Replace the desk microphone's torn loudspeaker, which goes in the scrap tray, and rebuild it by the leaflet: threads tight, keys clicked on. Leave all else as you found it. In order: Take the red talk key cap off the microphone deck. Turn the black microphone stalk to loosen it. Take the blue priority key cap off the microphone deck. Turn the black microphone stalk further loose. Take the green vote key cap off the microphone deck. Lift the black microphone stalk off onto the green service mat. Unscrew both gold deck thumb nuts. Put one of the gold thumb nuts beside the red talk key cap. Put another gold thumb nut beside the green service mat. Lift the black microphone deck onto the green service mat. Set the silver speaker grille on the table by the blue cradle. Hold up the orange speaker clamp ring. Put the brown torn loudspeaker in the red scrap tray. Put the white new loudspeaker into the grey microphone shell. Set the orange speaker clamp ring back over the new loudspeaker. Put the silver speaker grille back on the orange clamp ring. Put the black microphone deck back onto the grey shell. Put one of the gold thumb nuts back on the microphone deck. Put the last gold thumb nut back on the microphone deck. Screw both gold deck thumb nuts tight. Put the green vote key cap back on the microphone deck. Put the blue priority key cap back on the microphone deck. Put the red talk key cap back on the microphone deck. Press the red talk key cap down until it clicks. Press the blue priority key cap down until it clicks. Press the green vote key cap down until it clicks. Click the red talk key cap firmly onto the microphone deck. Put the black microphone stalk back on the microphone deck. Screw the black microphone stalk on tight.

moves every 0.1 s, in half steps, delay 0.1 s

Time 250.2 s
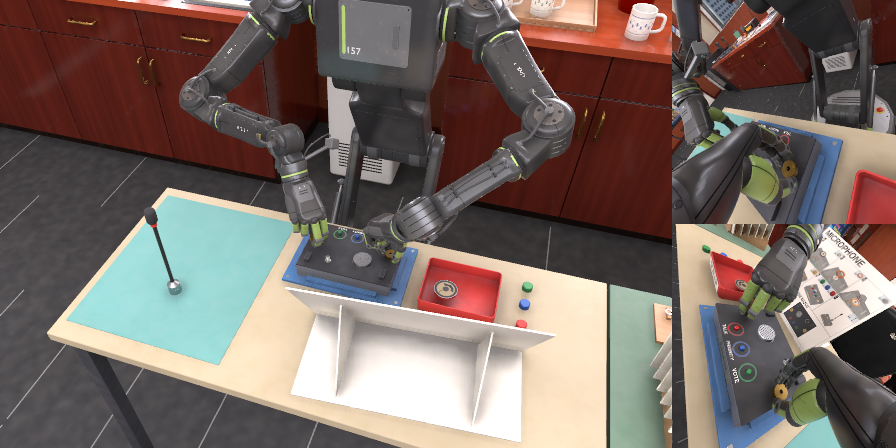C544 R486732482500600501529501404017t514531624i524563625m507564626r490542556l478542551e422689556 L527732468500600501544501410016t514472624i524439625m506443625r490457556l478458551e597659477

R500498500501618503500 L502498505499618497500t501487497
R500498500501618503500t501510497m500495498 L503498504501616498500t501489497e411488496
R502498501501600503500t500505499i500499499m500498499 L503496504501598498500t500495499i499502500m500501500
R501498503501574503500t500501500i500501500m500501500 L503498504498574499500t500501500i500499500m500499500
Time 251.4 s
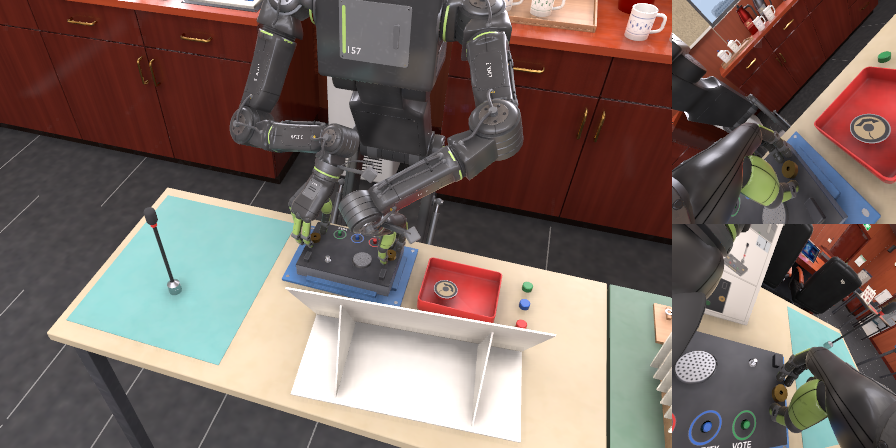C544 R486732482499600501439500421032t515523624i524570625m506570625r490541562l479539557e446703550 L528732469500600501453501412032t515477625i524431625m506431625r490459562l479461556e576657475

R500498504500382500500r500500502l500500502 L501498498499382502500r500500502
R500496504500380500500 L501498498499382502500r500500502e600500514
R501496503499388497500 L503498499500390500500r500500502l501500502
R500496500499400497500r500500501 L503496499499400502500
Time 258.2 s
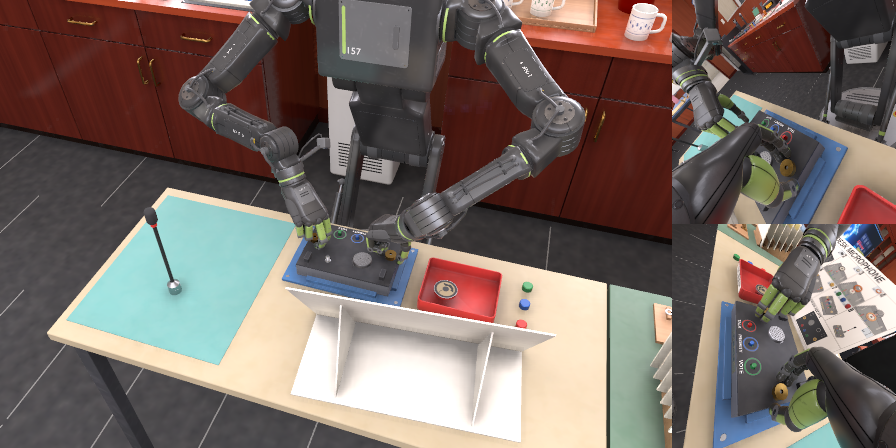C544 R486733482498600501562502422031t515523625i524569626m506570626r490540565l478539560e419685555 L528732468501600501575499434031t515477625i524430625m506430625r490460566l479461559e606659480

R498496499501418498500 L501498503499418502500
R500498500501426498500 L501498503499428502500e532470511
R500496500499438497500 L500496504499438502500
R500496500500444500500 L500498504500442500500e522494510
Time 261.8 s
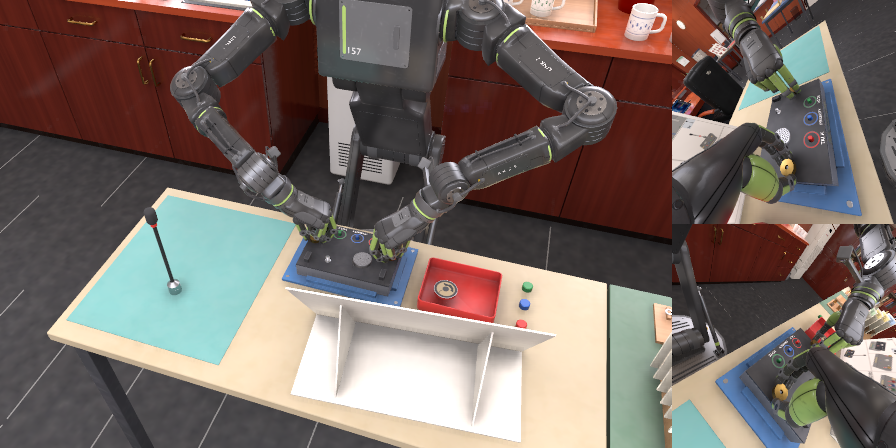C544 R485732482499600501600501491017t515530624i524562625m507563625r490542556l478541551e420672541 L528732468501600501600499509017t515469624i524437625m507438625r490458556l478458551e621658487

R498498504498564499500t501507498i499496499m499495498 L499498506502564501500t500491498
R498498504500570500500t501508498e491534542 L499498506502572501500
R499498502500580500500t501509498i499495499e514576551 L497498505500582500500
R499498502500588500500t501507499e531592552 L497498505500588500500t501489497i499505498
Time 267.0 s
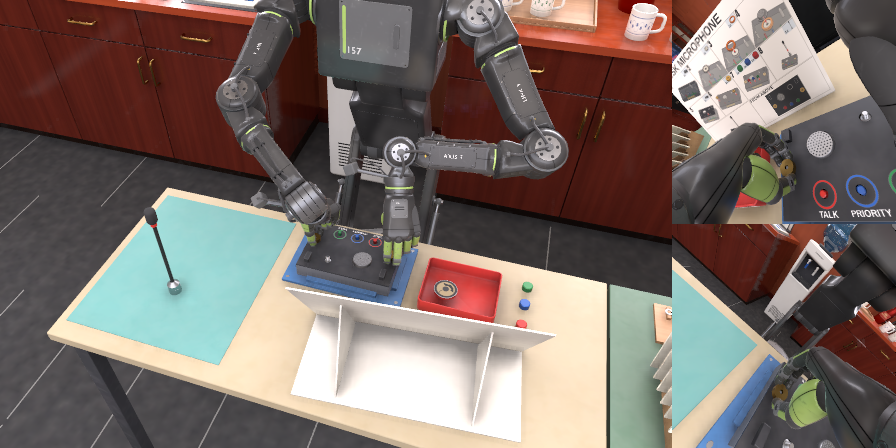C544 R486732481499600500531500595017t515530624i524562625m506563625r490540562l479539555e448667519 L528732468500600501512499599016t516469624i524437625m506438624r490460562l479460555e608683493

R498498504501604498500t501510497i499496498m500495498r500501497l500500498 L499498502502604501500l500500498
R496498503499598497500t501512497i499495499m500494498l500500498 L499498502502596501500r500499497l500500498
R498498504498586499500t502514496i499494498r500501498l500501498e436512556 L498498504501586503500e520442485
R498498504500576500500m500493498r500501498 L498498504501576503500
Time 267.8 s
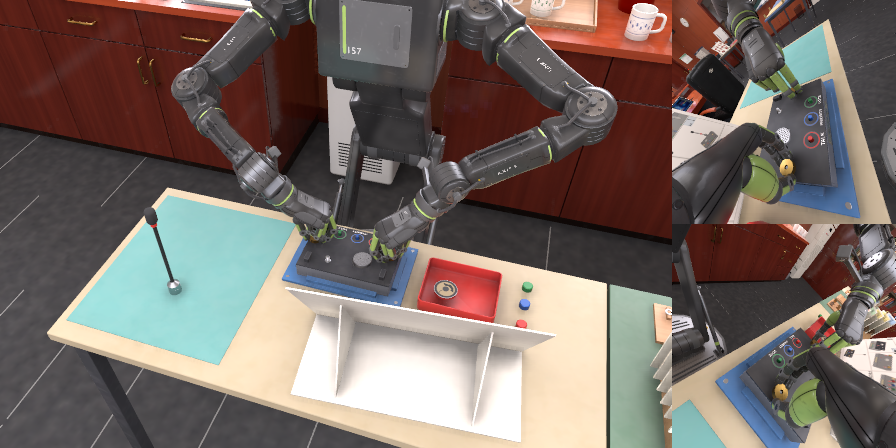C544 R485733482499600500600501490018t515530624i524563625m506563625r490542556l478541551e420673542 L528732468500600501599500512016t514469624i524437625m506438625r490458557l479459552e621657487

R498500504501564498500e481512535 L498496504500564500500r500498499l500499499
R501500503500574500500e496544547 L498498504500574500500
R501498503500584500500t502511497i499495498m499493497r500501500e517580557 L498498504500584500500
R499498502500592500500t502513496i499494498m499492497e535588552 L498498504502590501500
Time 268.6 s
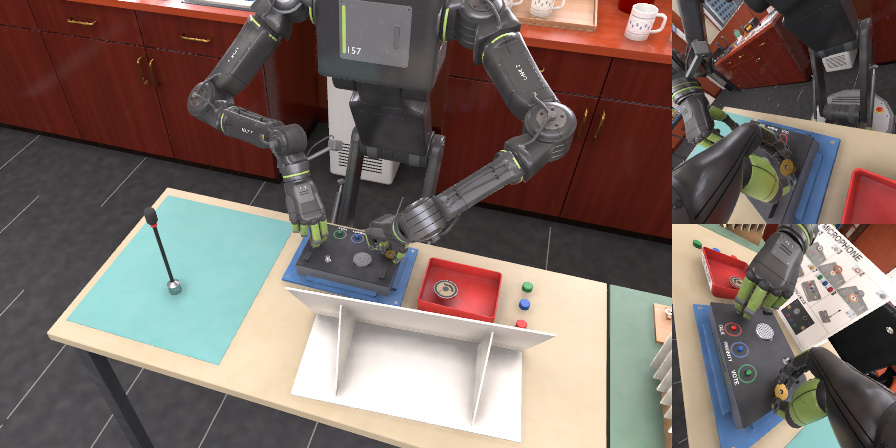C544 R486733482500600501524501403017t516531624i524562625m506563625r490543556l478541551e425694558 L528732468500600501546501411016t515469624i524437625m506438625r490457556l478458550e598661478

R497498501499616502500 L498496504499614497500
R497498501499610502500t501509498i500497499m500496499 L500496504499608497500t499491498i499505499m500502499
R499498502499588502500t501502500i500499500m500499500 L500496504499586497500t499498500i500501500m500501500
R499498502501560503500t501499500i500502500m500502500 L501496503498560499500t499501500i500499500m500498500e461488497
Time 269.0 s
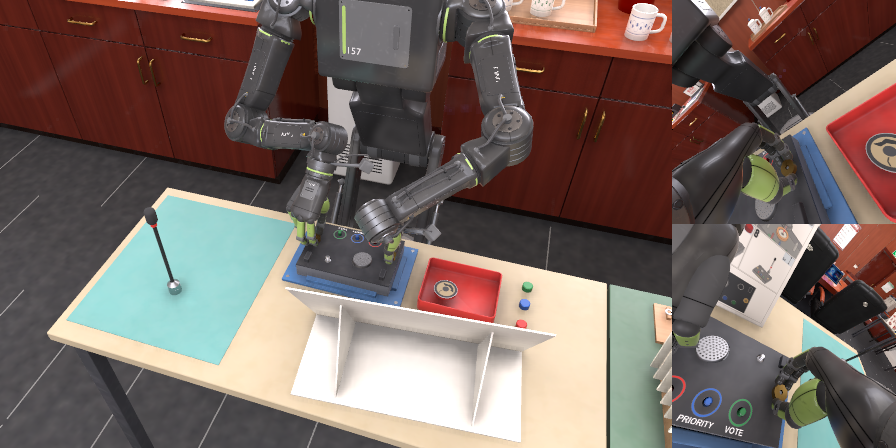C544 R486733482500600501443501418017t515530624i524561625m506563625r490543556l478541551e447705554 L528732468499600501465501406017t517470624i523437625m506439624r490457556l478458550e579660476

R499498502502530501500t502497500i500504500m500504500 L499498502498530499500t499503500i500497500m500495501
Rt501495500i499506500m500506500r500499501l500500501 Lt499505499i500495499m500492500r500501501l500500501
Rt501495500i500506500m500505500r500498503l500499503 Lt498505500i500494500m500493501r500502504l500502504
Rt500497500r500497505 Lt499503500i500497500l501503504
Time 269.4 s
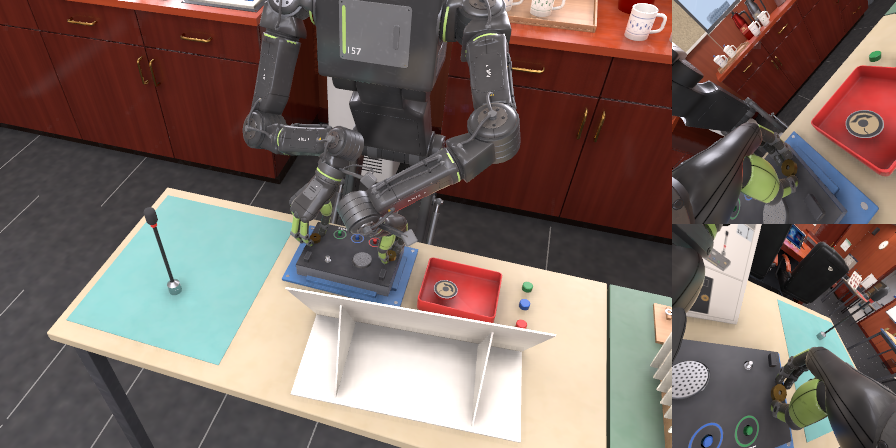C544 R486733482500600501422500437024t515527624i524566625m506566625r490543556l478541551e456707551 L528732468500600501441501419024t516473624i524434625m506435625r490457556l478458551e574659475

Rr500498506l501498506 Lm501498500r500502506l500501504
Rm500501500r500500504l500500504 Lr500500504l500500502
R502498501r500500504l500500503 L502498501r500500504l500500502
R502498501l500500502 Lr500500502
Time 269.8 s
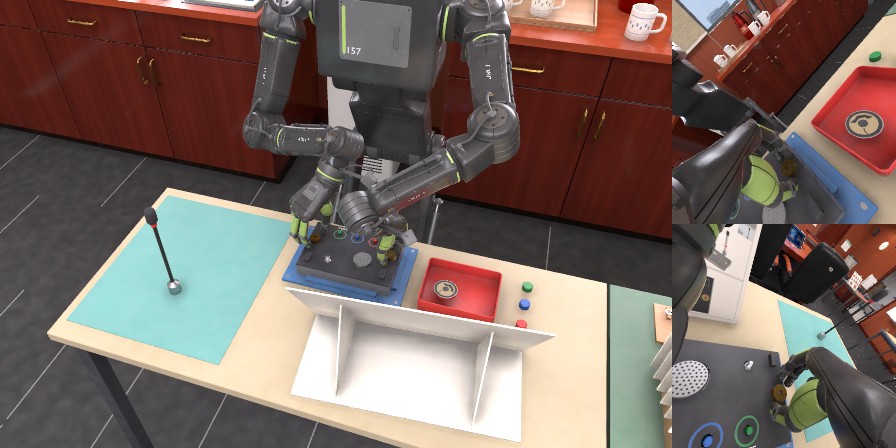C544 R486733482499600501423500437031t515524624i524570625m506569625r490540563l478540557e456707551 L528732468500600501441501419031t515476624i524430625m506430625r490459562l478460555e574659475

R502498501r500500502 Lr500500502l501500502
Rr500500502 L501498503r500500502
Rl501500501 Ll500500502
Lr500501501
R499486502 L501490503l500500501
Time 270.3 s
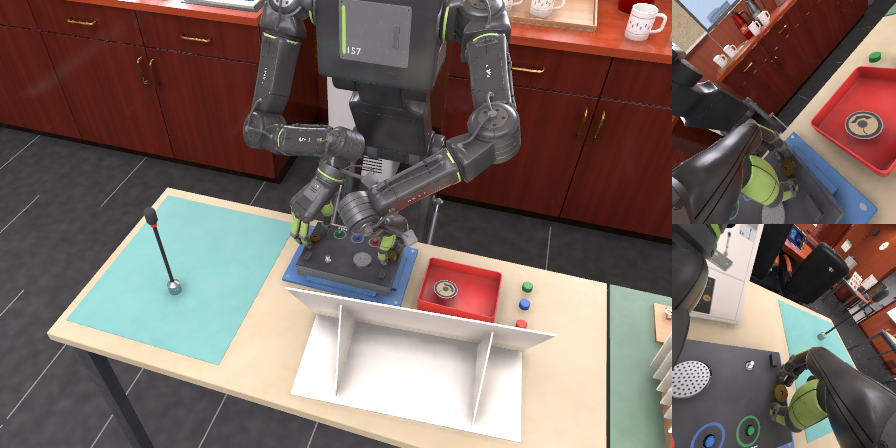C544 R486733482499600501423500437031t515524624i524570625m506570625r490540566l478540559e456707551 L528732468500600501441501419031t515476624i524430625m507430625r490459565l479460558e574659475

R499470502 L501478503l501500501
R493446501500490500500 L504468500500498500500
R480420500500476500500e510504502 L510466498500492500500t500499500i500501500m500501500
R460398496500454500500e497502507 L526476497500476500500t500496499
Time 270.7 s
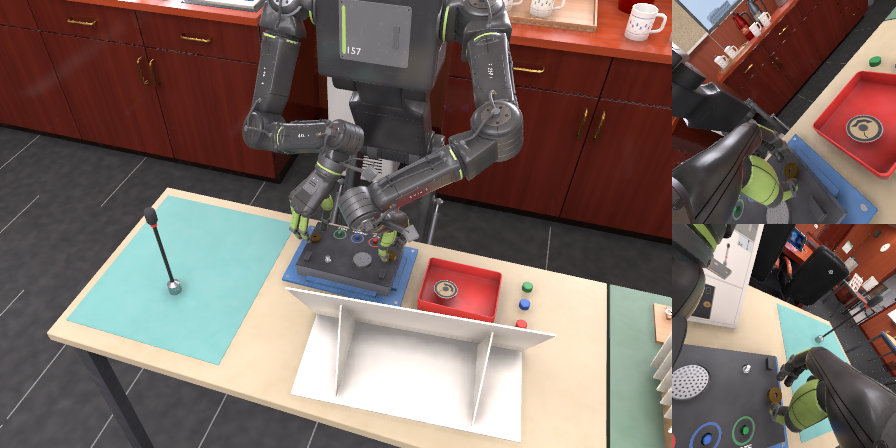C544 R486727482499600501424500434031t515524624i524570625m506570625r490540566l479540559e455705549 L528728468500600501442501419031t515476624i524430625m507430625r490460566l479460559e576657475

R442388497500434500500e432468490 L549488494500460500500t500499500
R426380494499418502500e382438484 L571496490500444500500
R418378492500406500500e381428490 L587500484500430500500
R415384493500400500500 L602500482500416500500
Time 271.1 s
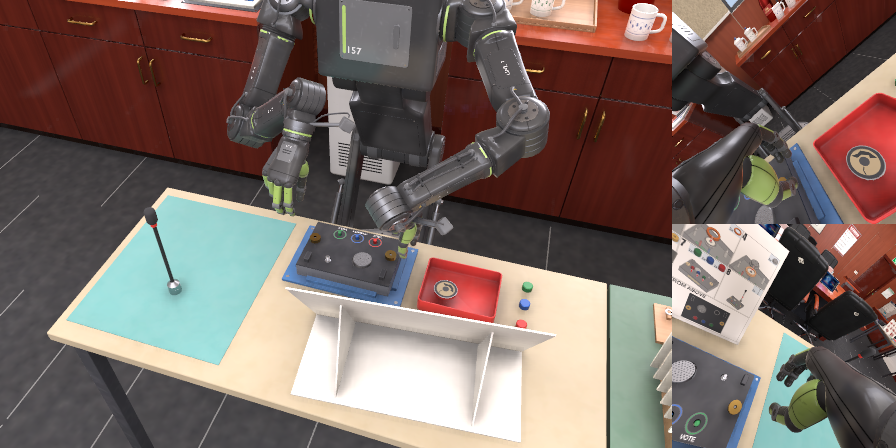C544 R474703480499600501462501408031t515524624i524570625m506570625r490540566l479540559e443700548 L538725466500600501467501406028t515474624i524431625m507431625r490460566l479460559e589655475

R417394494500400500500 L613498481500408500500e631490542
R423418494501406498500e420422506 L620496480500404500500
R429442495499416497500e439432507 L625498479500402500500
R443466495499436497500e466456502 L620502480500402500500
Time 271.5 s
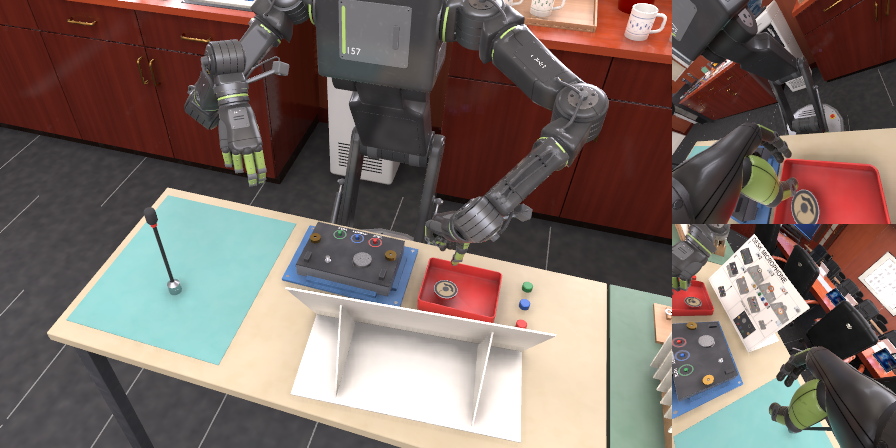C544 R456681478499600502534502406031t515524624i524570625m506570625r490540566l479540559e423683548 L562725461500600501534501406029t515475624i524431625m507431625r490460566l479460559e618653484

R461488497499456497500 L617508478500404500500
R478498500500476500500 L609520481500412500500
R490500502500492500500 L598530484499422502500
L579538487498436499500
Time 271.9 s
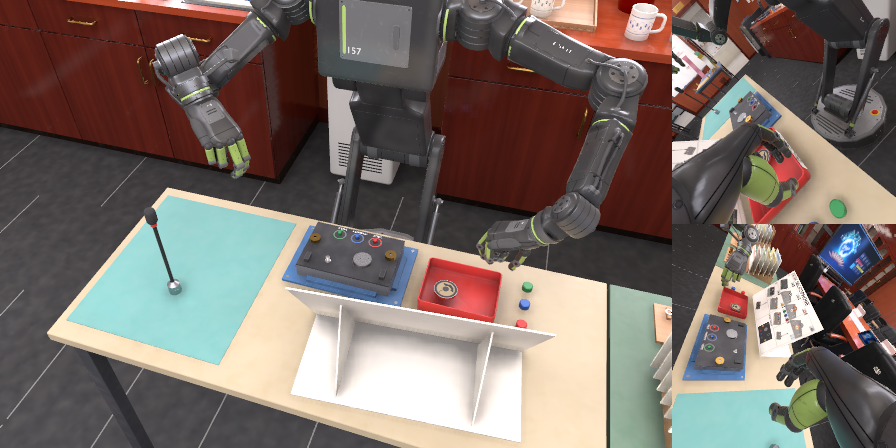C544 R448677477500600501564500423031t515524624i524570625m506570625r490540566l479540559e418677548 L585727457500600502584501446029t515475624i524431625m507431625r490460566l479460559e639651501

R499500502 L562542490498448499500
L538536494498466499500
L519524498498484499500
L506512501
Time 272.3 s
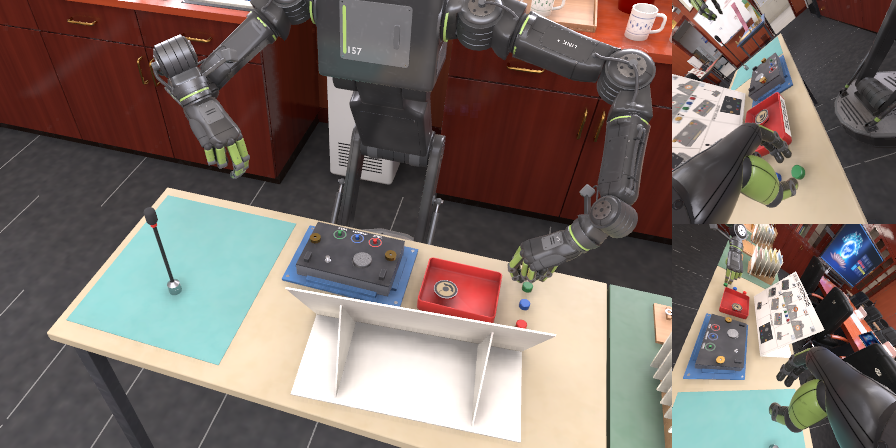C544 R447677477500600501565500424031t515524624i524570625m506570625r490540566l479540559e418677548 L602737453499600501600501491029t515475624i524431625m507431625r490460566l479460559e644651508

L501502503500500500500
L498498504
hold
hold
hold
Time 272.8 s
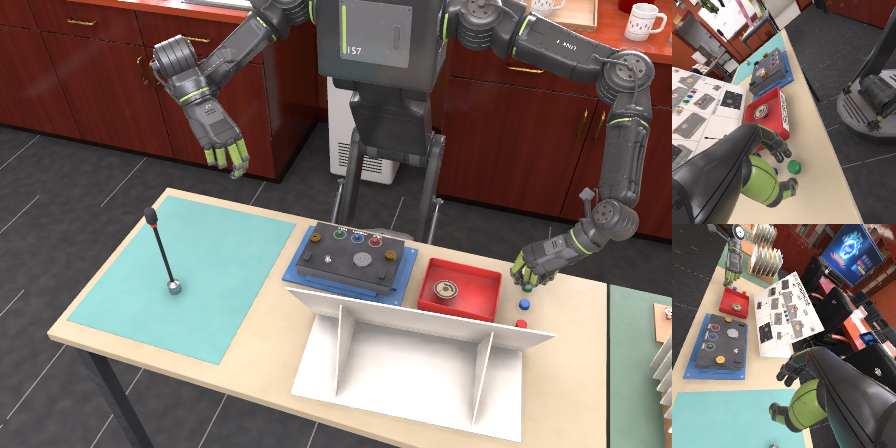C544 R447677477500600501565500424031t515524624i524570625m506570625r490540566l479540559e418677548 L603739453499600501600501493029t515475624i524431625m507431625r490460566l479460559e644651508

hold
R496498505 L496496503
hold
L496496503
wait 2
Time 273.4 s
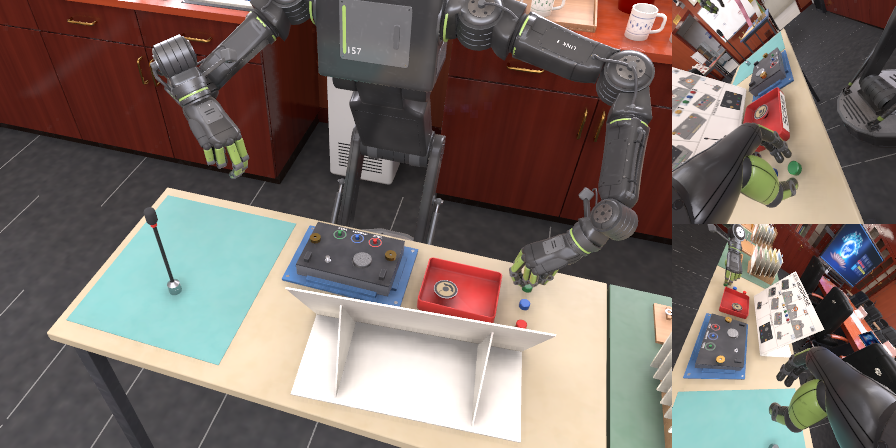C544 R447677477500600501565500424031t515524624i524570625m506570625r490540566l479540559e418677548 L602739453499600501600501493029t515475624i524431625m507431625r490460566l479460559e644651508

L496496503500484500500
L496498505500468500500
L496502505500458500500
L494508504498456499500
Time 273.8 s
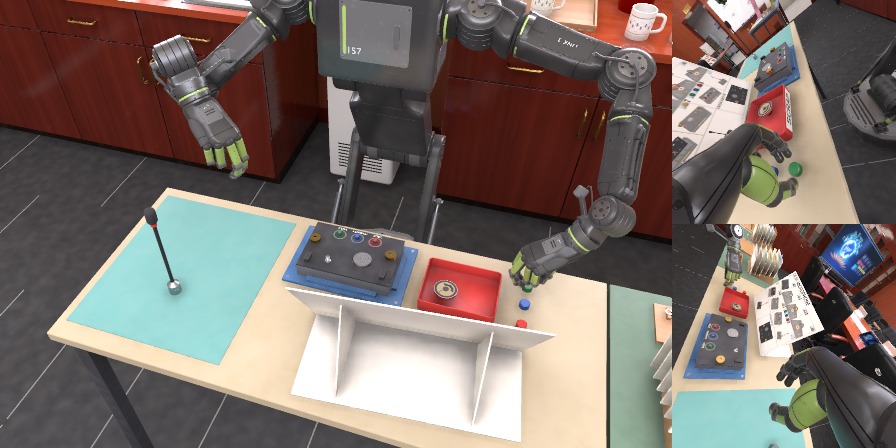C544 R447677477500600501565501424031t515524624i524570625m506570625r490540566l479540559e418677548 L602739453499600501600500504029t515475624i524431625m507431625r490460566l479460559e646650511

L494514504498470499500
L496518505500486500500
L496516503
L499510502t500496500i500504500m500504500
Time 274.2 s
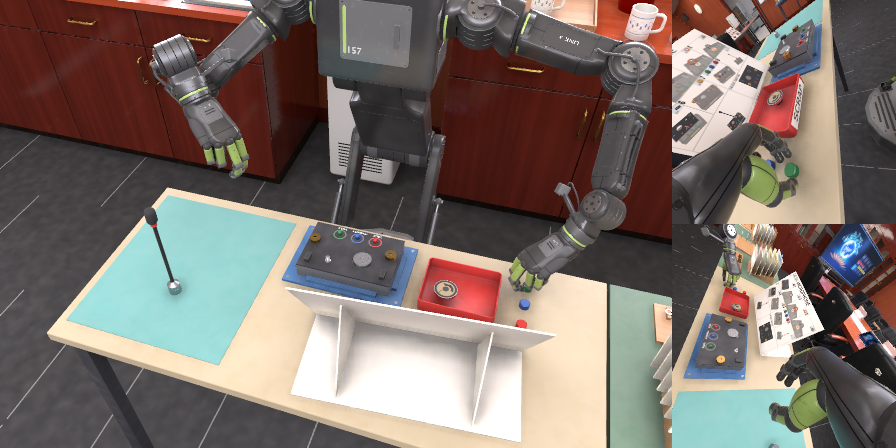C544 R447677477500600501565500424031t515524624i524570625m506570625r490540566l479540559e418677548 L601742454500600501596500527029t515475624i524431625m507431625r490460566l479460559e647650513

L499504502
L499500502t500496500i500504500m500504500
Lt500495500i500504500m500504500
Li500504500m500504500
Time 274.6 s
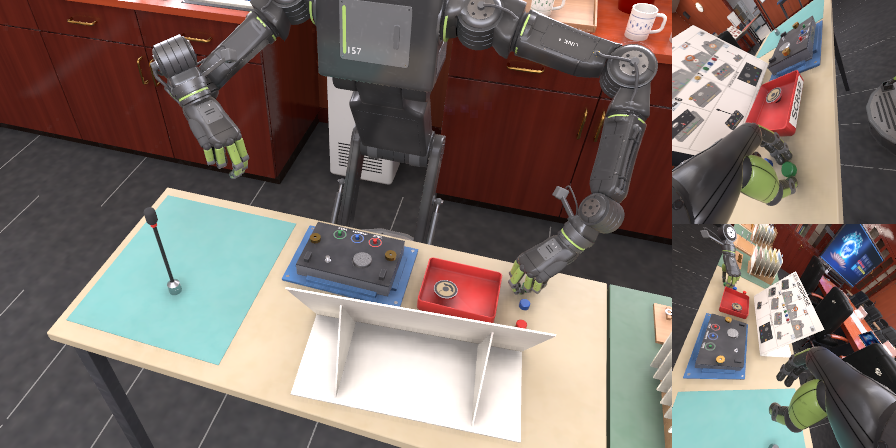C544 R447677477500600501565500424031t515524624i524570625m506570625r490540566l479540559e418677548 L601744454500600501596500527022t515472624i524435625m507435625r490460566l479460559e647650513

Lt500495500i500504500m500504500
Lt500499500i500505500m500505500
Lt500496499i500501500m500501500
Lt500492498i499502499m500501499r500500499l500500499
L501496503t501488497i499502499m499502499r500500497l500500497
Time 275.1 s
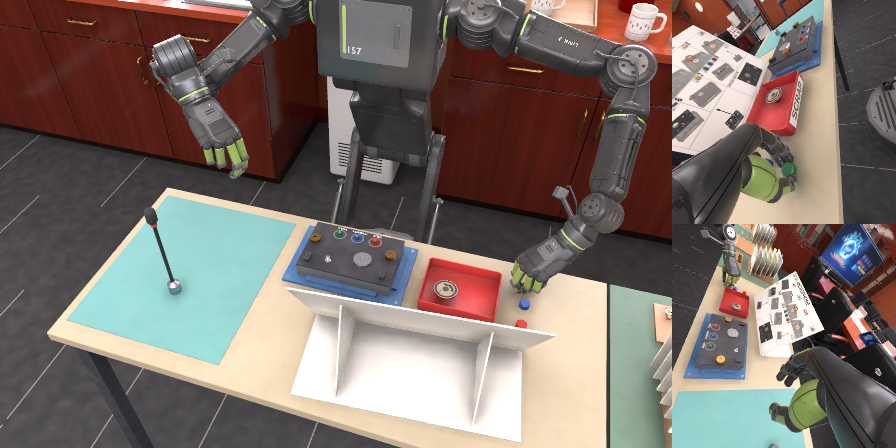C544 R447677477500600501565500424031t515524624i524570625m506570625r490540566l479540559e418677548 L601744454500600501596500527017t515471625i524439626m507439626r490460566l479460559e647650513

L501486503t501489497m499503498
L499478502i500505498m500505498r500500497
L498472504m500505498r500500497l501499498
L498474504t500492498i499506498l501499498
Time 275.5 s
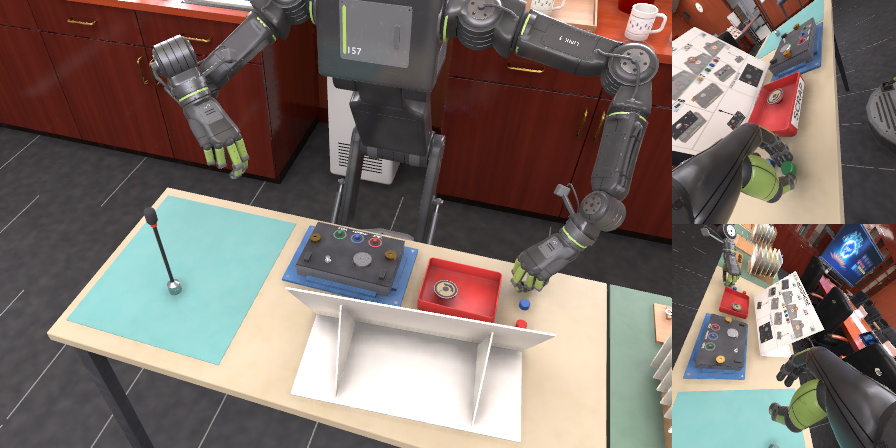C544 R447677477500600501565501424031t515524624i524570625m506570625r490540566l479540559e418677548 L601742454500600501596500527015t515468624i524438626m506438625r490460563l479460556e647649513

L499484502r500500497l501499498
Li499505499r500500497l500500498
R499500502 L497496501
Lr500499498l500500498
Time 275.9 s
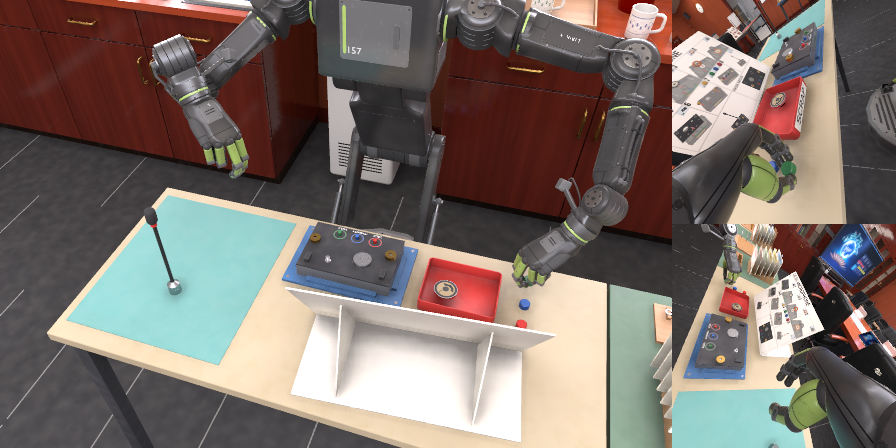C544 R447677477500600501565500424031t515524624i524570625m506570625r490540566l479540559e418677548 L601739454500600501596500527015t515469624i524439625m506439625r490460560l479459554e648648515

L496494503
L488482506
L475466510500502500500r500499499l500499499
L457452517500504500500
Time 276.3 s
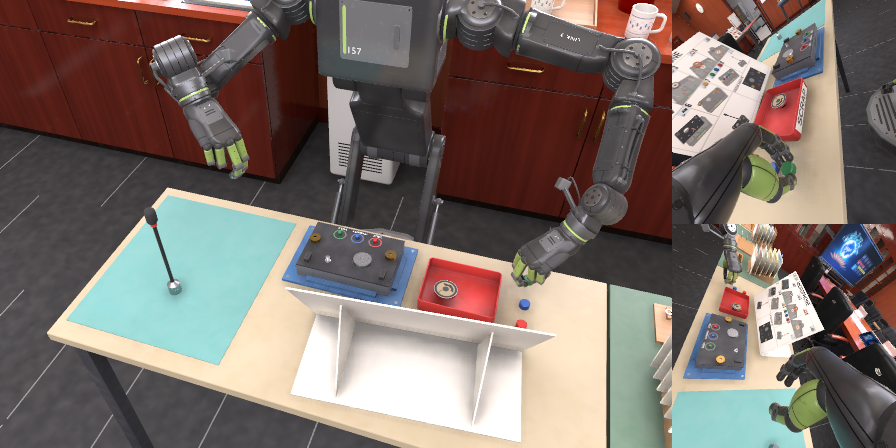C544 R447677477500600501565501424031t515524624i524570625m506570625r490540566l479540559e418677548 L600737454499600501596500527015t515469624i524439625m506439625r490459558l479459552e648648515

L438444524500504500500
L417454530500506500500r499499499
L401470535500508500500
L389484538500508500500e482508467
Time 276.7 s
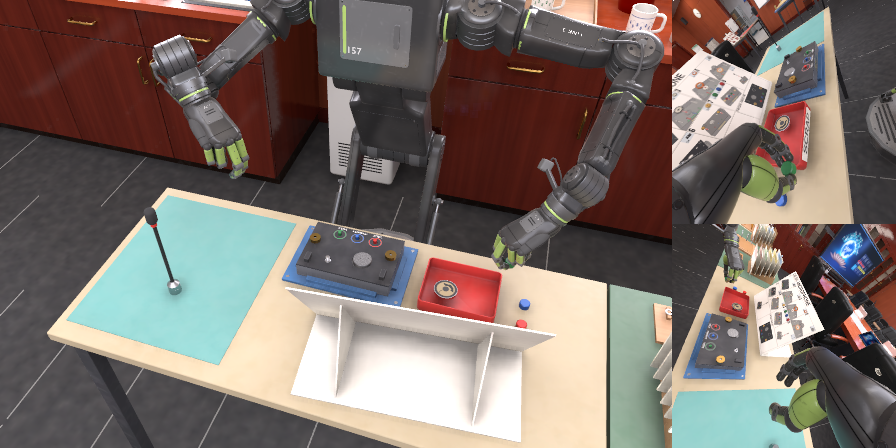C544 R447677477500600501565500424031t515524624i524570625m506570625r490540566l479540559e418677548 L587727458500600501597500524015t515469624i524439625m506439625r490458557l478458551e649645516

L379492540500508500500e473510454
L370496545500510500500e461516442
L367498548500510500500e449524434
L364498549499510502500e437526428
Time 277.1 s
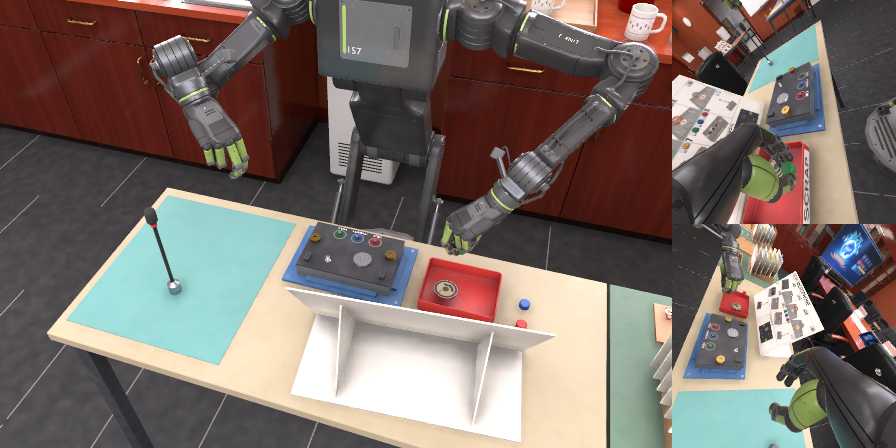C544 R447677477500600501565501424031t515524624i524570625m506570625r490540566l479540559e418677548 L562725467500600501599499517015t515469624i524439625m506439625r490458556l478458551e643648507

L364498549499508502500
L368496546500508500500
L376496543500508500500
L385498541499508502500
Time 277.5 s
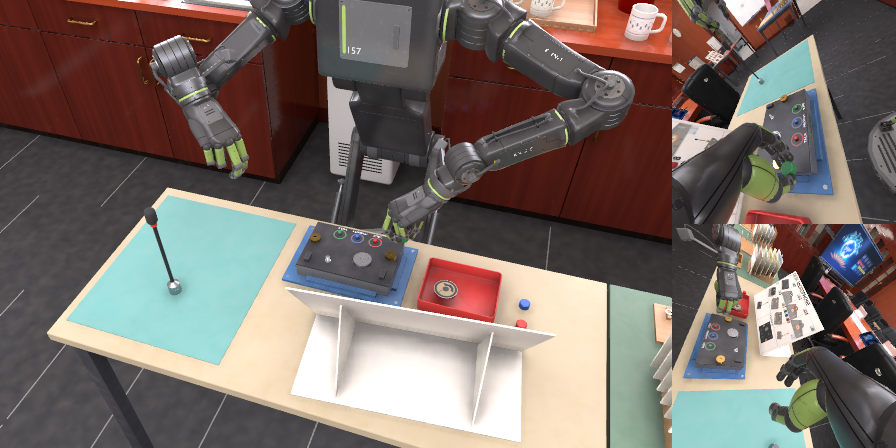C544 R447677477500600501565501424031t515524624i524570625m506570625r490540566l479540559e418677548 L532725477500600501600499509015t515469624i524439625m506439625r490458556l478458551e627654491

L393498538499508502500e407522454
L409498532500506500500e415518464
L425498527500504500500e427518477
L449504520499504502500
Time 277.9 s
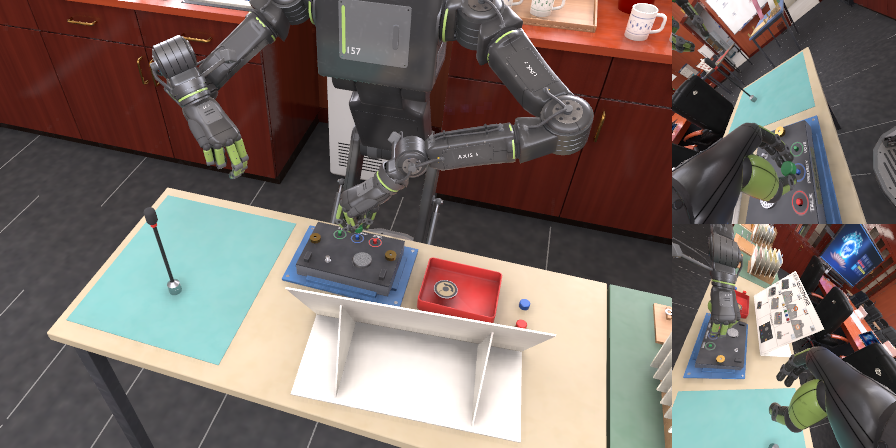C544 R446677477500600501565500424031t515524624i524570625m506570625r490540566l479540559e418677548 L509725485501600501600499503015t515469624i524439625m506439625r490458556l478458551e607660481

L467510513
L485516508
L498516504
hold
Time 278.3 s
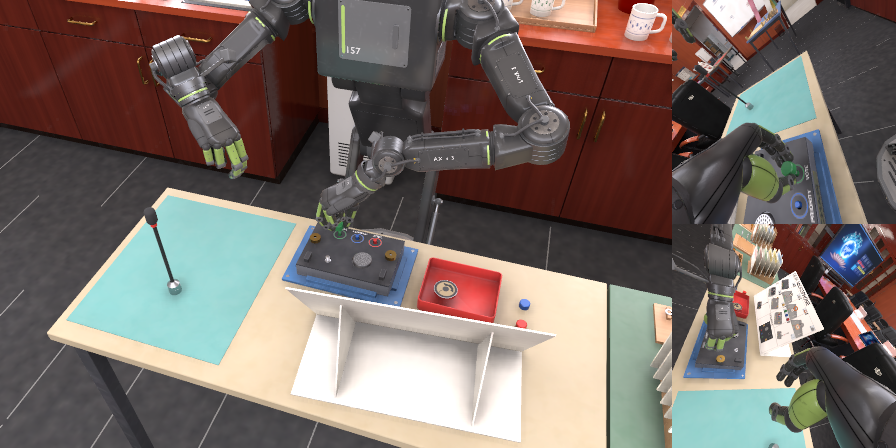C544 R446677477500600501565500424031t515524624i524570625m506570625r490540566l479540559e418677548 L500728488500600501600500502015t515469624i524439625m506439625r490458556l478458551e599664479

L502502501
hold
hold
hold
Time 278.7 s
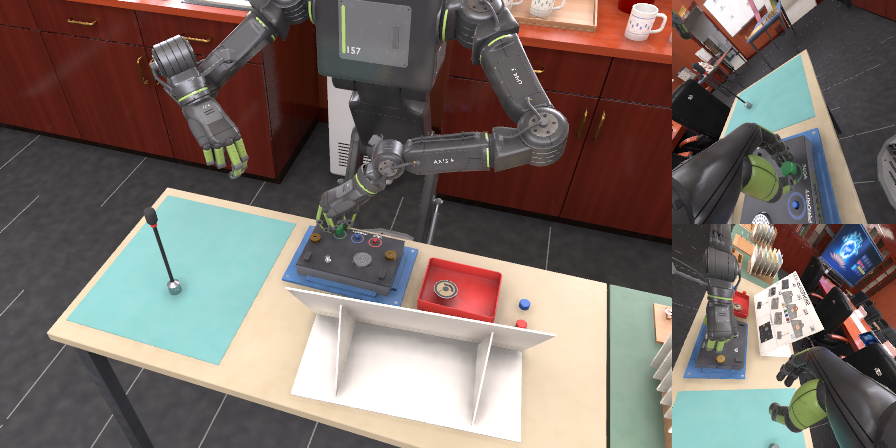C544 R446677477500600501565500424031t515524624i524570625m506570625r490540566l479540559e418677548 L500729488500600501600500502015t515469624i524439625m506439625r490458556l478458551e599664480

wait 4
L504498502
hold
L504498502
hold
hold
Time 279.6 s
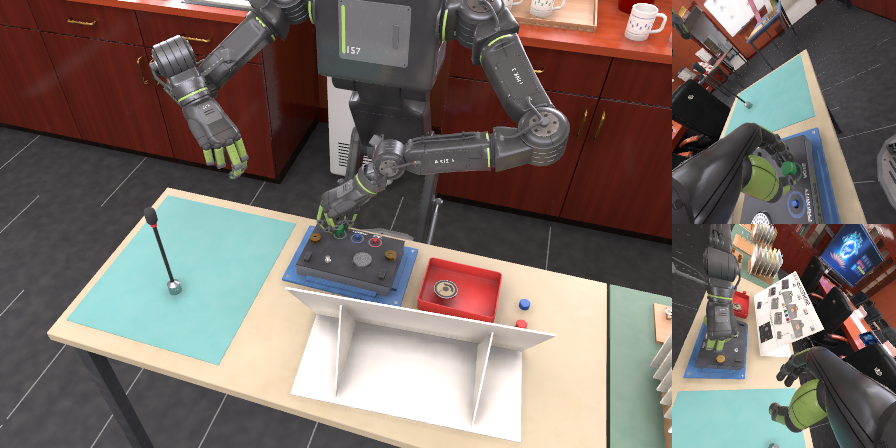C544 R446677477500600501565500424031t515524624i524570625m506570625r490540566l479540559e418677548 L501729488500600501600500502015t515469624i524439625m506439625r490458556l478458551e599664480

L502502501
L502504501
L501504503i498506498r500499499
L501504503
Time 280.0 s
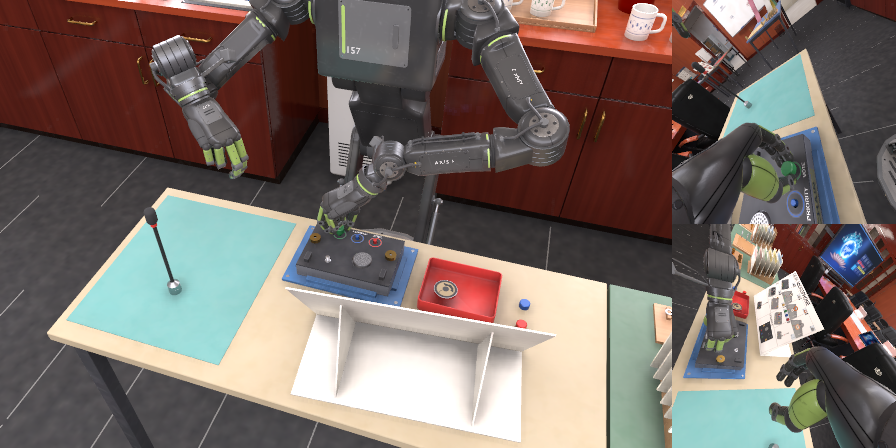C544 R446677477500600501565500424031t515524624i524570625m506570625r490540566l479540559e418677548 L501730488500600501600500502015t515469624i524439625m506439625r490458556l478458551e599665480

L502506501
L502506501
hold
hold
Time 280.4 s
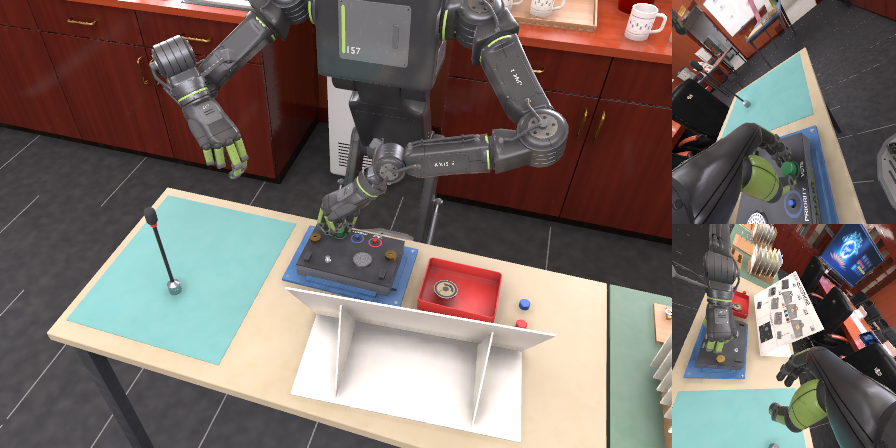C544 R446677477500600501565500424031t515524624i524570625m506570625r490540566l479540559e418677548 L501731488500600501600500502015t515469624i523439625m506439625r490457556l478458551e599666480

L501498503
hold
Lt501493498i500504499m500503499
L501500503t500498500i500501500m500501500
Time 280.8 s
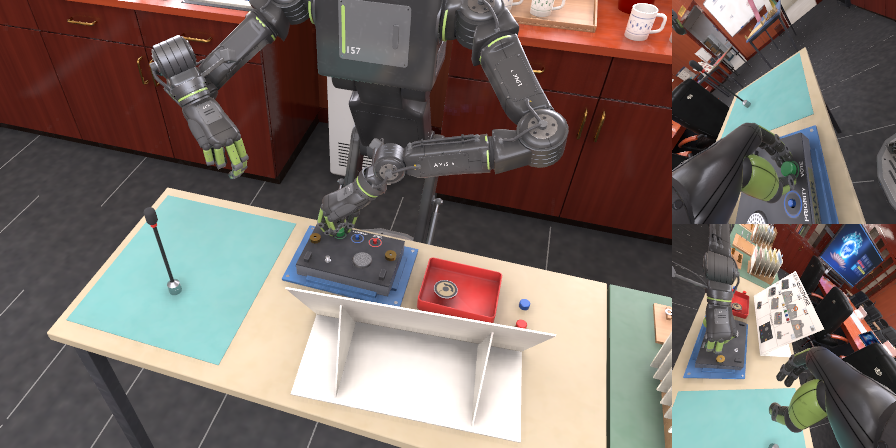C544 R446677477500600501565500424031t515524624i524570625m506570625r490540566l479540559e418677548 L501731488500600501600500502015t515469624i523439625m506439625r490457556l478458551e599666480

L501502503t500501500i500499500m500499500
Lt500503500i499497500m500497500
Lt500505500i500495500m500495500
Lt500506500i500493500m500492500r500502504l500501502
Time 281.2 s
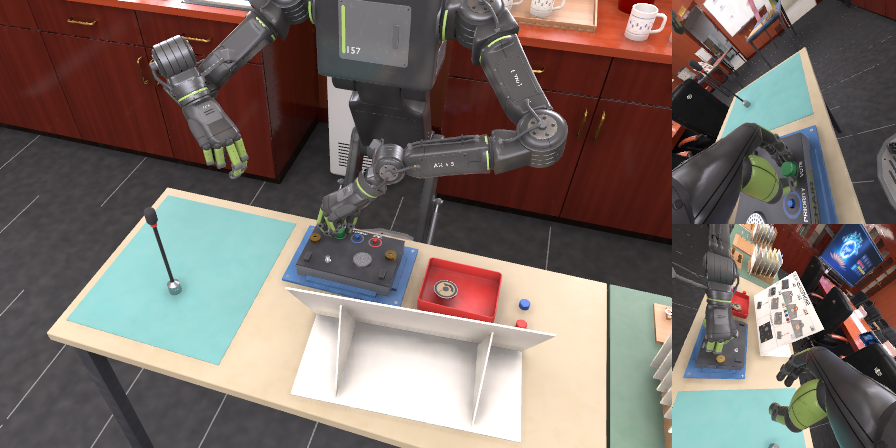C544 R446677477500600501565500424031t515524624i524570625m506570625r490540566l479540559e418677548 L501732488500600501600500502020t515472625i523437625m506437625r490457556l478458551e599666480

L502498501t500504500m500495500r500501504l501502505
Lr500502507l500501504
L502494501
L501482503r500500504l500500502
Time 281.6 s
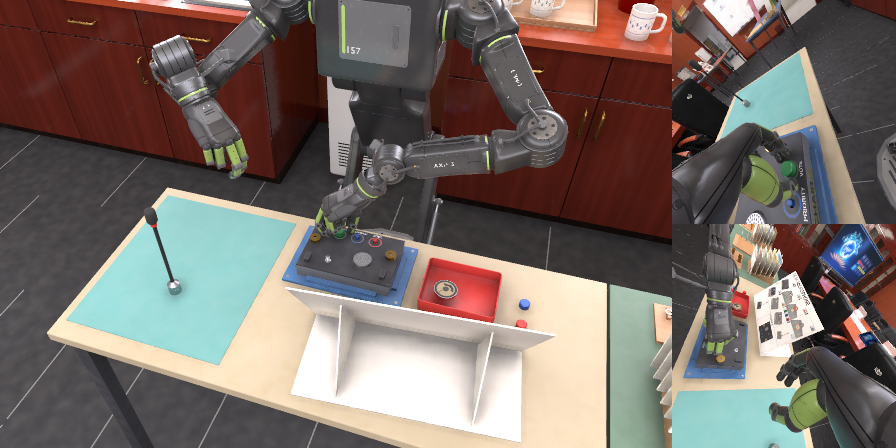C544 R446677477500600501565500424031t515524624i524570625m506570625r490540566l479540559e418677548 L501732488500600501600500502030t515476625i523431625m506431625r490459562l478460555e599666480

L504472502r500500502
L511468496i501500500r500500502l500500502
L522470491500498500500t500499500i501501500r500500502l500500502
L541482484500496500500
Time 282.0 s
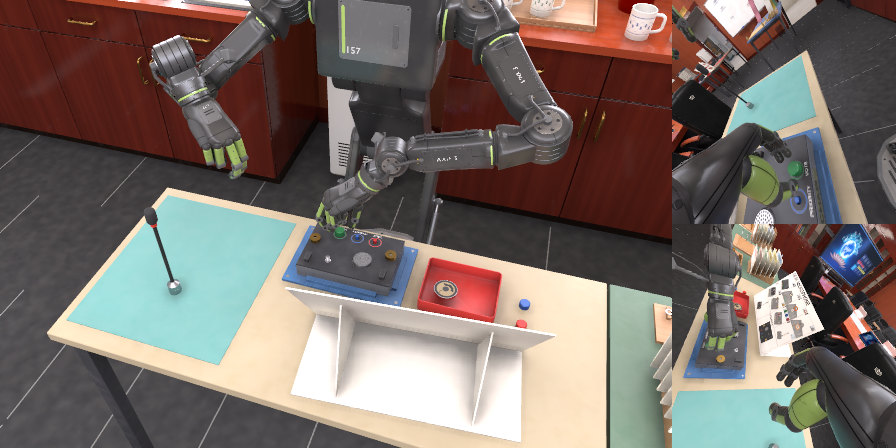C544 R446677477500600501565500424031t515524624i524570625m506570625r490540566l479540559e418677548 L501727488500600501600500502030t515476625i523431625m506431625r490460564l478460557e600663480

L559494475500494500500r500500501
L574498469500490500500
L587500461500488500500l501501501e573474528
L598500456500488500500
